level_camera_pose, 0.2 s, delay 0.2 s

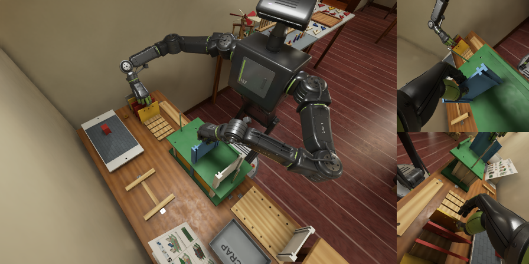R -282 788 760, 2 100 0, 64 -1 -76, 16, tips 15 31 125, 23 62 125, 6 63 125, -10 40 66, -21 39 60. L 61 666 417, -13 99 -6, 64 4 -77, 1, tips 15 -38 124, 24 -54 125, 6 -54 125, -10 -42 56, -22 -42 51. Base. Camera 939, 3 82 57, 100 -4 0
R429697440502600500564499424016t500500500i500500500m500500500r500500500l500500500 L515667354487599494564504423001t500500500i500500500m500500500r500500500l500500500 B500500500

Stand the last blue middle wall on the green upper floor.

R429697440502600500564499424017l500500499 L515668355487599494564504423000t501487495i498507497m500506497l501500501
